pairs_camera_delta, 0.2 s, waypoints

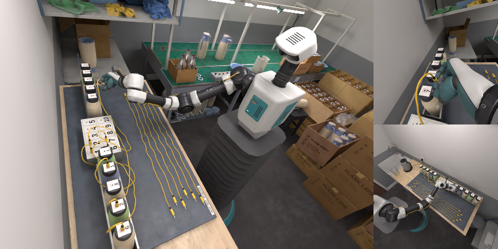R -447 -195 973, -86 48 20, -32 -78 53, 1, tips 17 36 106, 18 58 107, 7 46 62, -10 43 56, -22 42 50. Base. Camera 870, 21 -70 -68

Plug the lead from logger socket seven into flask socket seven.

position x=-18 y=+9 z=-20 rotation rx=-7.6 ry=+0.7 rz=+4.6 grip=-1 thumb thumb_x=+0 thumb_y=+5 thumb_z=-2 index index_x=+1 index_y=-6 index_z=-3 middle middle_x=+0 middle_y=+0 middle_z=+0 ring ring_x=+0 ring_y=-1 ring_z=+0 little little_x=+0 little_y=+0 little_z=+0 | base forward=+0 left=+0 turn_left=+0.0
